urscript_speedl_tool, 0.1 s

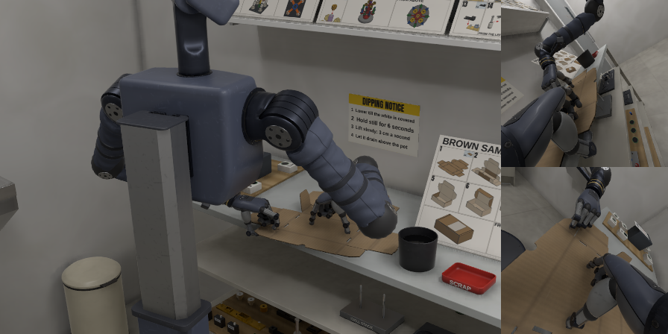R 191 865 1763, 0 100 1, -83 -1 56, 72, tips 15 -13 122, 15 104 124, 6 44 74, -10 40 66, -21 39 60. L 9 883 1763, 40 90 -16, -84 43 34, 31, tips 16 -15 107, 16 -79 107, 6 -44 75, -10 -40 66, -22 -39 60. Base. Camera 878, -2 36 93, 100 4 0

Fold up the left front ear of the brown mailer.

speedl(in_tool([0.000, 0.000, 0.000, 0.00, 0.00, 0.00]), a=5) # right
rq_move(103) # right
set_thumb([0.000, 0.000, 0.000]) # right
set_index([0.000, 0.000, 0.000]) # right
set_middle([0.000, 0.000, 0.000]) # right
set_ring([0.000, 0.000, 0.000]) # right
set_little([0.000, 0.000, 0.000]) # right
speedl(in_tool([0.000, -0.066, -0.056, -0.56, -0.02, 0.00]), a=5) # left
rq_move(173) # left
set_thumb([0.000, 0.000, 0.000]) # left
set_index([0.000, 0.000, 0.000]) # left
set_middle([0.000, 0.000, 0.000]) # left
set_ring([0.000, 0.000, 0.000]) # left
set_little([0.000, 0.000, 0.000]) # left
set_base([0.000, 0.000, 0.00])
